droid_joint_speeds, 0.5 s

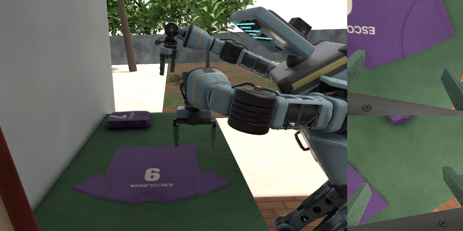R joints 144 28 -93 36 -89 103 -156, 673 -379 325, 15 -5 -99, -30 -96 1, 103. L joints 134 46 -93 111 101 -93 -26, 477 206 164, 0 0 -100, -100 1 0, 110. Torso joints 362. Base. Camera 377 1182 539, 16 -95 -27, -99 -16 -3

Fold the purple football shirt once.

[-0.01, 0.28, -0.06, 0.75, 0.14, -0.03, 0.92, 0.15, 0.00, 0.00, 0.00, 0.00, 0.00, 0.00, 0.00, 0.00, 0.001, 0.000, 0.000, 0.000]
